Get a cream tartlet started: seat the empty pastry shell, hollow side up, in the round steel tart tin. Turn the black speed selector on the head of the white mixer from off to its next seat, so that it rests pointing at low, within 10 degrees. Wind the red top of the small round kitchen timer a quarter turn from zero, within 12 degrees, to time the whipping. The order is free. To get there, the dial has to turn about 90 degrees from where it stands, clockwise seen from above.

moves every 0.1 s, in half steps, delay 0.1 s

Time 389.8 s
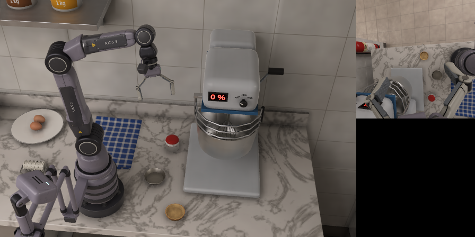C542 R481731531516592464401514491092

hold
R500512509502504501500
R501532525504508500500
R500552545509514500500
R499570560512520499500
R499582569513522500500
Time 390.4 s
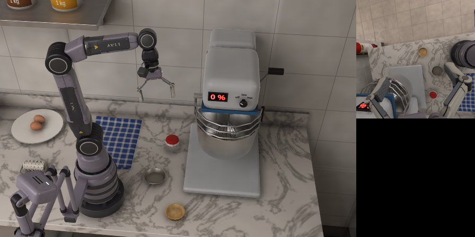C542 R481741539513594468401514501092

R497586572513524500490
R498586575512524499500
R499586578512524499500
R500586576512524499500
R500584574511524501500
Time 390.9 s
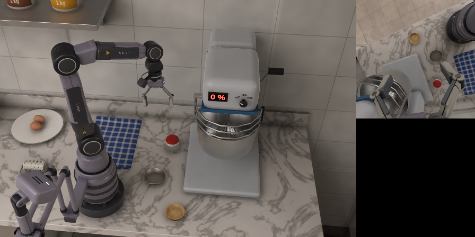C542 R481764559508597476404514524082

R502584575511522501500
R502586575511522501500
R504586576512522499500
R507584575510522498500
R507586575509522500500
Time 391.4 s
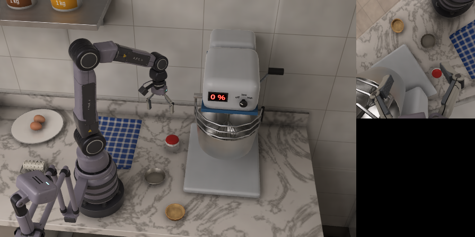C542 R482789582503599484412510546082

R508586573509520500500
R510586573507520499500
R510588573507520499500
R511588571507520499500
R512588569507520499500
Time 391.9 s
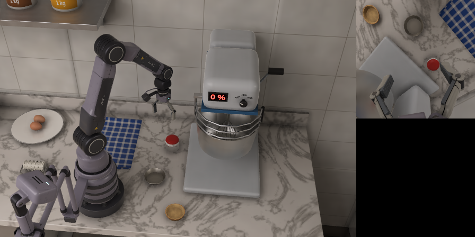C542 R485813601501599490422507562082

R511590566509520500500
R510594564510520498500
R510596559508520497500
R510598555507520499500
R512600547507518499500
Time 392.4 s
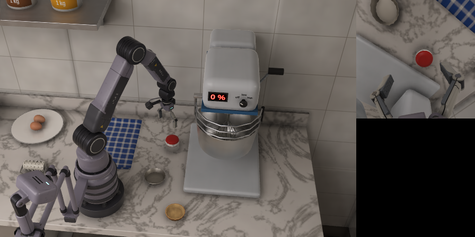C542 R488836616500600496433503575082

R513598536507518499500
R511586522504516500500
R508568511504512500500
R505542503503508499500
hold
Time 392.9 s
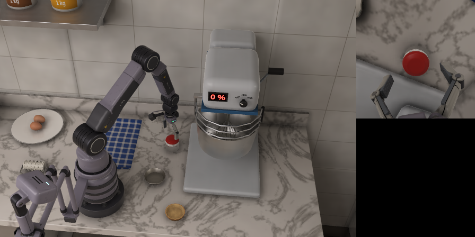C542 R490856621500600500443500583082

R500502500
hold
R498500499500500500494
R504508502
R509520505
R511530505
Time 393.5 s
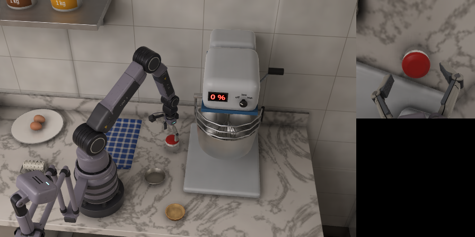C542 R491858622501600500444500583076

R507536504
R502534501
R500528500500500500477
R500518500
R500510500
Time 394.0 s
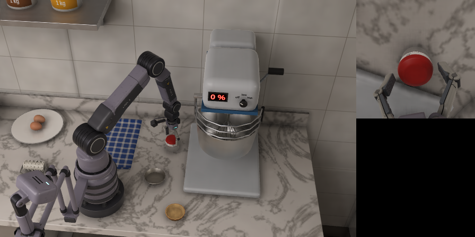C542 R492866622500600500444500583070

hold
hold
R500502500
R500508500
R500514500500504500500
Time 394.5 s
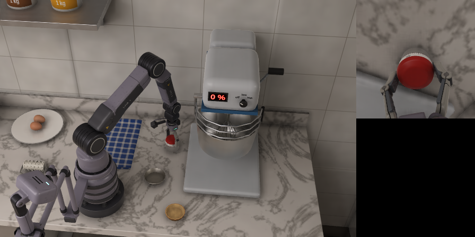C542 R492867622500600500444500583061

R500514500500524500500
R500514500500546500500
R500514500500566500500
R500514500500578500500
R500514500500582500500
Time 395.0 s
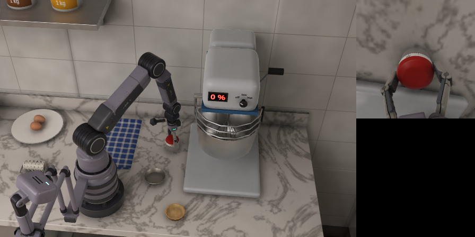C542 R492867622500600500477500597061

R500514500500584500500
R500514500500584500500
R500514500502584501500
R500512500502584501500
R500512500500582500500
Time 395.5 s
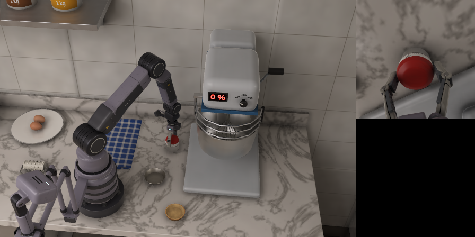C542 R492867622500600500550500587061

R500512500500574500500
R500512500500560500500
R500506500500536500500
R500500500500514500514
R500498500
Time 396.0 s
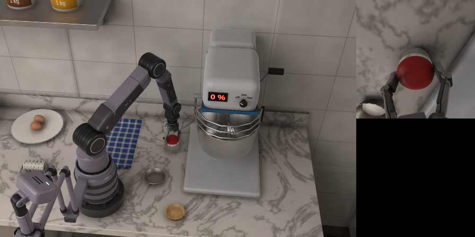C542 R492867622500600500586500551062

hold
hold
hold
hold
R498476499
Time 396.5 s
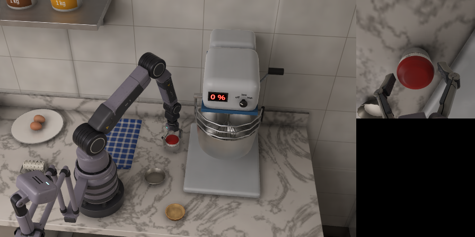C542 R492866622500600500586500551075

R496452496502502501517
R482436482505508503500
R468434461509512505500
R464440434510516507500
R468454412506518510500
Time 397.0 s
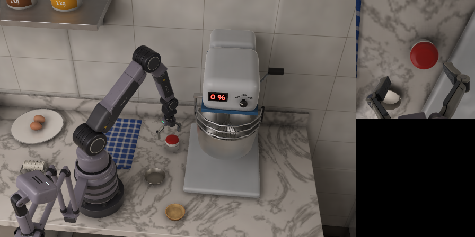C542 R486852614497600506590500544092

R474466401504518511500
R476472398504518511500
R476478396502518510500
R480482393502518510500
R483488393504518509500
